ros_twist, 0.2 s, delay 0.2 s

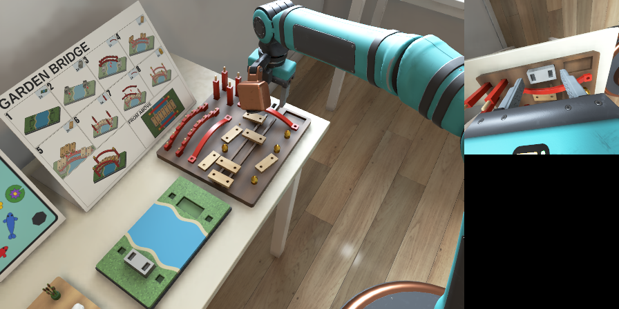R 615 -443 53, 1 1 -100, -98 19 0, 73. Camera 427 311 786, 22 -58 -79, -94 -35 -1

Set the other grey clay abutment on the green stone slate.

twist: {linear: {x: 0.000, y: 0.003, z: -0.032}, angular: {x: 0.00, y: 0.00, z: 0.00}}
gripper: {position: 0.073}
